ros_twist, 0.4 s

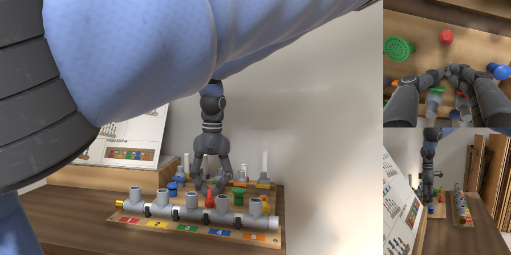R 744 -69 858, -1 3 -100, -36 93 3, 8, tips 0 -17 176, 15 13 177, -15 14 178. Camera -35 -471 1168, 85 51 -14, 51 -86 -1

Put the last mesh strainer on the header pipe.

twist: {linear: {x: 0.000, y: -0.002, z: 0.019}, angular: {x: 0.00, y: 0.00, z: 0.00}}
gripper: {position: 0.000}
thumb: {thumb_x: 0.000, thumb_y: 0.000, thumb_z: 0.000}
index: {index_x: 0.000, index_y: 0.000, index_z: 0.000}
middle: {middle_x: 0.000, middle_y: 0.000, middle_z: 0.000}
